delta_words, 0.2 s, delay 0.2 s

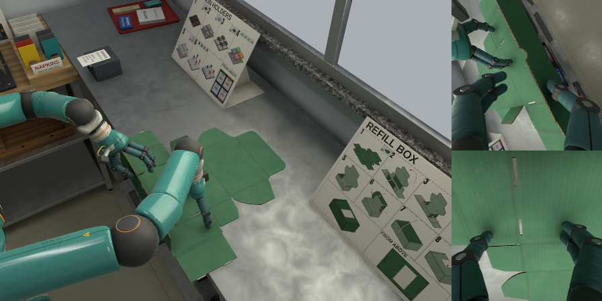R -88 930 674, 3 100 2, -51 0 86, 113, tips 0 -66 145, 12 64 146, -12 64 147. L -250 857 752, 56 81 -14, -81 58 7, 65, tips 0 42 145, 12 -40 146, -12 -40 147. Base. Camera 948, 0 72 70, 100 0 0

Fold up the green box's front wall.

R right 3 down 18 near 2 tipaway 0 close 1t500501500i500499502m500500500 L right 42 down 20 away 28 tipaway 1 ccw 9 tipleft 4 close 1t500500500i500500500m500500500
